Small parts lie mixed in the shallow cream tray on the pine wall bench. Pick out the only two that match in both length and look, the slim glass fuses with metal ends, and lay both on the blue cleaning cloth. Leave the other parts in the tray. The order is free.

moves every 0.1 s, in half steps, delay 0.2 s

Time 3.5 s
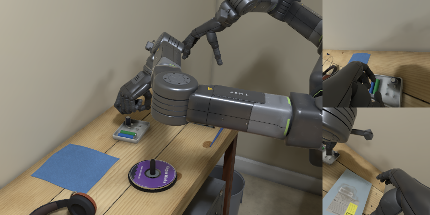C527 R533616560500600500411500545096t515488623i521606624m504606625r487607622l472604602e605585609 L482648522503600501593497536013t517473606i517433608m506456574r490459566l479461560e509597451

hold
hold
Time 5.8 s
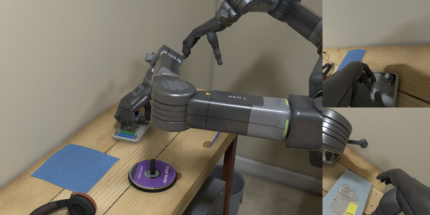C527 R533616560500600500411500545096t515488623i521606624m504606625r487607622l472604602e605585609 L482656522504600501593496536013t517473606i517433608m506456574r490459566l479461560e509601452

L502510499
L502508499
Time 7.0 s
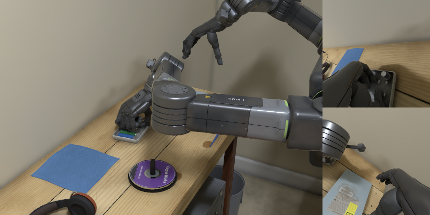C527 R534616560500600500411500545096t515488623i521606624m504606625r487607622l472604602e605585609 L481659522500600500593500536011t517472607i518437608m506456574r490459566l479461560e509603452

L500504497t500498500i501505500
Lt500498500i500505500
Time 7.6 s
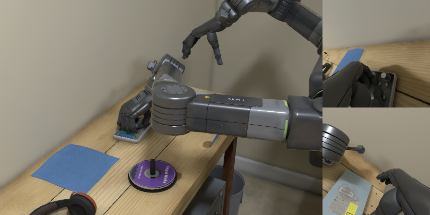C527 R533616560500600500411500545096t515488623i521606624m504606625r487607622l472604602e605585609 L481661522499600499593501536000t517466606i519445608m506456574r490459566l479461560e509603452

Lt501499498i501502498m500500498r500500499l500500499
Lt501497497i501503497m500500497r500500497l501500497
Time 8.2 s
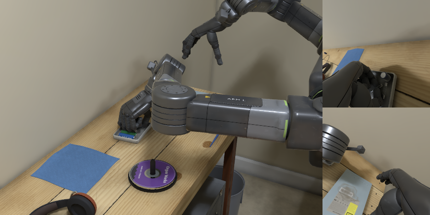C527 R533616560500600500411500545096t515488623i521606624m504606625r487607622l472604602e605585609 L481661522499600499593501536000t518465605i520448607m506456571r490460563l479461557e509603452

Lt500496499m500500497r500500497l500500498
hold
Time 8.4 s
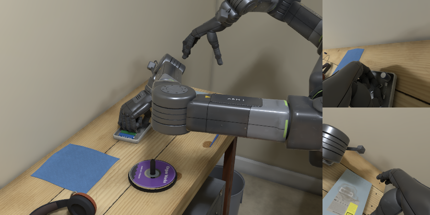C527 R533616560500600500411500545096t515488623i521606624m504606625r487607622l472604602e605585609 L481660522499600499593501536000t518465606i519448607m506456569r490460561l479460555e509603452

Lm500500497r500499498l500499498
hold
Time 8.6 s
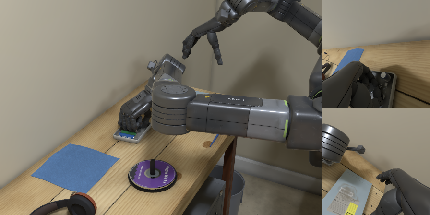C527 R533616560500600500411500545096t515488623i521606624m504606625r487607622l472604602e605585609 L481660522499600499593501536000t518465606i519448607m507456567r490460559l479460554e509603452

L502496499
L502488499m500499499r500499499
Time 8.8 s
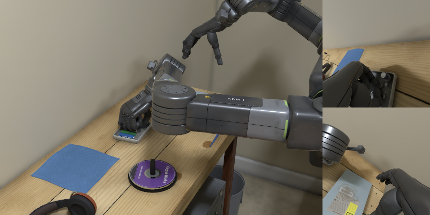C527 R533616560500600500411500545096t515488623i521606624m504606625r487607622l472604602e605585609 L481660522499600499593501536000t518464606i519448608m507456566r490459559l479460553e509603452

L502474499
L500460497e501476502
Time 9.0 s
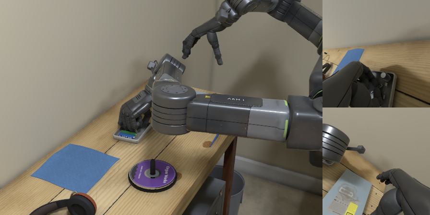C527 R533616560500600500411500545096t515488623i521606624m504606625r487607622l472604602e605585609 L481660522499600499593501536000t518464606i519448608m507456565r490459558l479459553e509603452

L497450492
L485448479501498502500
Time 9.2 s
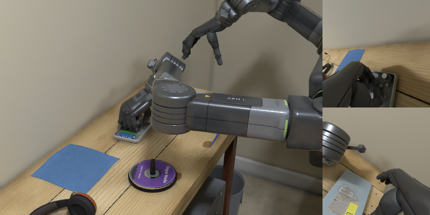C527 R533616560500600500411500545096t515488623i521606624m504606625r487607622l472604602e605585609 L481656522499600499593501536000t518464606i519448608m507455565r490458558l479459552e509601452

L469454461504494502500
L451472439504492502500
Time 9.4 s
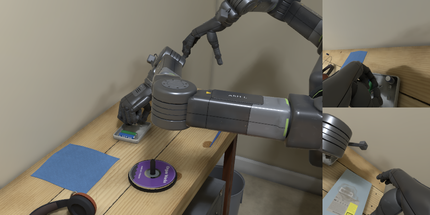C527 R533616560500600500411500545096t515488623i521606624m504606625r487607622l472604602e605585609 L481652521499600499593502536000t518464606i519448608m507455565r490458558l479459552e509598451

L439488423506490501500e494496435
L434498417506490501500e496502431
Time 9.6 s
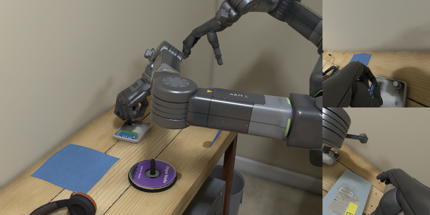C527 R533616560500600500411500545096t515488623i521606624m504606625r487607622l472604602e605585609 L477648517498600501592502539000t518464606i519448608m507455565r490458558l479459552e508597445

L432498414507490502500e499504431
L433496415505490504500e503504436
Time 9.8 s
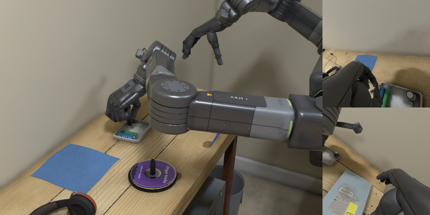C527 R533616560500600500411500545096t515488623i521606624m504606625r487607622l472604602e605585609 L468648507498600503590501543000t518464606i519448608m507455565r490458558l479459552e508597438

L433498415505490504500e505504442
L436500420507490502500e507504448
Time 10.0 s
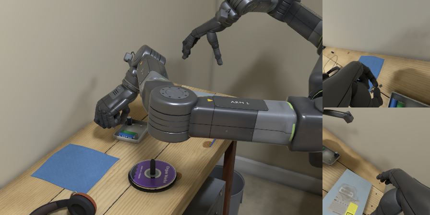C527 R533616560500600500411500545096t515488623i521606624m504606625r487607622l472604602e605585609 L461648498496600505589501546000t518464606i519448608m507455565r490458558l479459552e508597431

L441506427506490501500
L455524441504492502500
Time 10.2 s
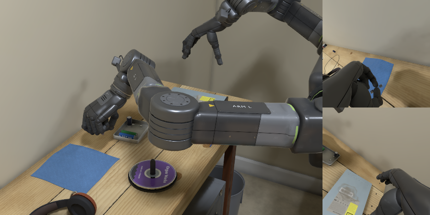C527 R533616560500600500411500545096t515488623i521606624m504606625r487607622l472604602e605585609 L456648492496600506588501548000t518464606i519448608m507455565r490458558l479459552e509598425

L470542462
L486548481
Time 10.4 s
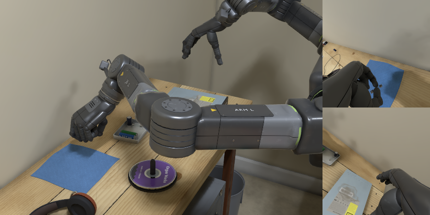C527 R533616560500600500411500545096t515488623i521606624m504606625r487607622l472604602e605585609 L450649485496600508586500551000t518464606i519448608m507455565r490458558l479459552e509599422

L498542494
L502530499
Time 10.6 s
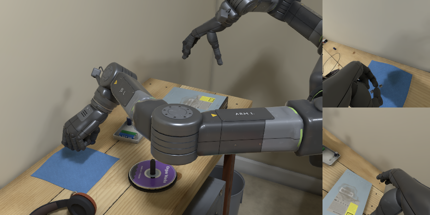C527 R533616560500600500411500545096t515488623i521606624m504606625r487607622l472604602e605585609 L447654482495600509586500552000t518464606i519448608m507455565r490458558l479459552e510602421

L503520500
hold
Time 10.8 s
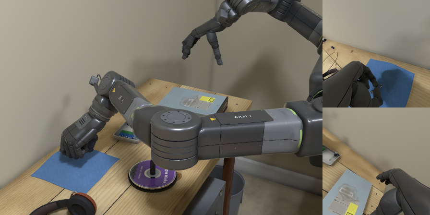C527 R533616560500600500411500546096t515488623i521606624m504606625r487607622l472604602e605585609 L447659481495600508586500552000t518464606i519448608m507455565r490458558l479459552e510604421

L503502500
hold
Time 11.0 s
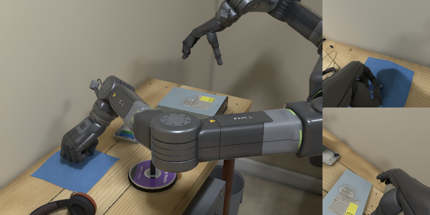C527 R533616560500600500411500545096t515488623i521606624m504606625r487607622l472604602e605585609 L447660481495600508585500552000t518464606i519448608m507455565r490458558l479459552e510604421

hold
hold
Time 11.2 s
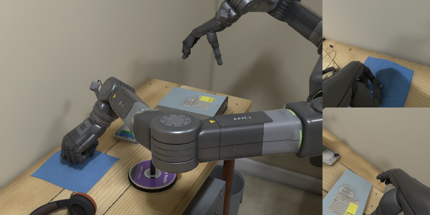C527 R533616560500600500411500545096t515488623i521606624m504606625r487607622l472604602e605585609 L447660481495600508586500552000t518464606i519448608m507455565r490458558l479459552e510604421

hold
L503496500
L504496502
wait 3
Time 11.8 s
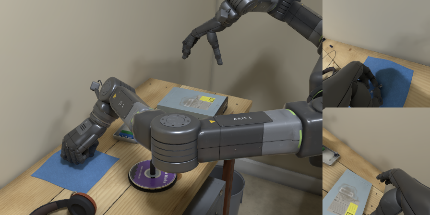C527 R533616560500600500411500545096t515488623i521606624m504606625r487607622l472604602e605585609 L447660482495599508586500552000t518464606i519448608m507455565r490458558l479459552e510604421

Lt500498499i500502499
Lt500499500i500501500
Lt500501500i500499500
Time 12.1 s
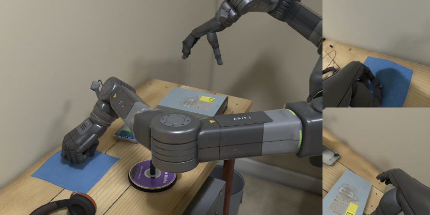C527 R533616560500600500411500545096t515488623i521606624m504606625r487607622l472604602e605585609 L447660482495599508586500552000t518464606i519448608m507455565r490458558l479459552e510604421

L501494502t500502500i500498500
L501486502t500503500i500497500
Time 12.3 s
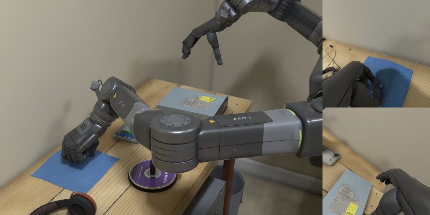C527 R533616560500600500411500545096t515488623i521606624m504606625r487607622l472604602e605585609 L447660482495599508586500552000t518464606i519448608m507455565r490458558l479459552e510604421

L503476500t500504500i499493500m500500502r500500502l500501502
L503464500t500502500m500501505r500501504l500502503e500480500
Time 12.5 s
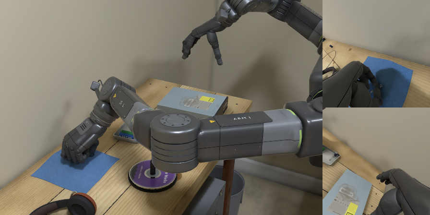C527 R533616560500600500411500545096t515488623i521606624m504606625r487607622l472604602e605585609 L447660482495600508586500552000t518465606i519446608m507455565r490458558l479459552e509604421

L506454505500498500500t500499500m500500506l500501505
L518448521500492497500t500499500m500500503
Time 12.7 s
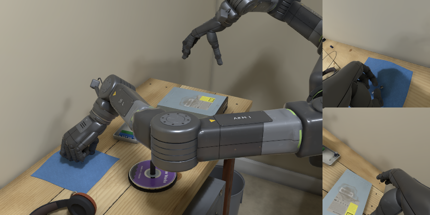C527 R533616560500600500411500545096t515488623i521606624m504606625r487607622l472604602e605585609 L447658482495600508586500552004t518468606i519442608m507455566r490458559l479460553e510602421

L534452540502484493500t500499500m500500502r500500502l500500503
L552468561503478490500m500500502r500500502
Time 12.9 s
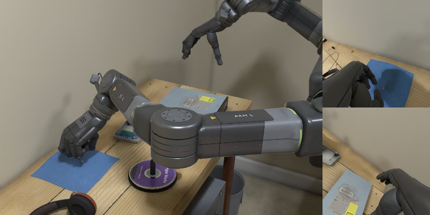C527 R533616560500600500411500545096t515488623i521606624m504606625r487607622l472604602e605585609 L448653483495600508585500553004t518467606i518440608m507456570r490459561l479461556e509600422

L564486574503474490500l500500502
L570496582503472488500m500500502r500500502e494498584
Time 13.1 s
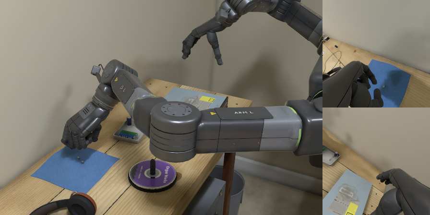C527 R533616560500600500411500545096t515488623i521606624m504606625r487607622l472604602e605585609 L453648489497600510580496560004t518467606i518440608m507456571r490459563l478461558e509599427

L570498582503472488500m500500502r500500502e499496587
L571496584503472488500e505486588
